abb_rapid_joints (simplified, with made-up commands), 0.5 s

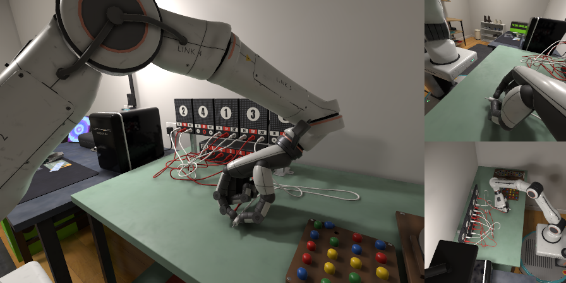R joints 28 39 78 -115 -131 113, 473 -188 791, -47 -4 -88, -7 100 0, 0, tips 25 52 155, 26 78 157, 9 64 89, -14 60 80, -31 59 72. Torso joints 328. Base. Camera 131 -386 1097, 77 58 -28, 59 -81 -6
MoveAbsJ [28.0,39.0,78.4,-114.7,-130.5,112.9], v10, fine, tool0;
g_MoveTo 0.0;
Set_thumb [25.0,52.4,154.6];
Set_index [26.2,78.3,156.5];
Set_middle [9.1,63.6,88.9];
Set_ring [-14.2,59.7,79.9];
Set_little [-31.2,59.2,72.5];
Set_torso [327.8];
Set_base [0.0,0.0,0.0];

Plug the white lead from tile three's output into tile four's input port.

MoveAbsJ [31.5,29.7,87.6,-111.1,-125.5,118.8], v150, fine, tool0;
g_MoveTo 0.2;
Set_thumb [25.0,56.4,152.6];
Set_index [26.9,75.1,155.2];
Set_middle [9.1,63.6,90.9];
Set_ring [-14.1,60.4,81.2];
Set_little [-30.2,59.2,73.5];
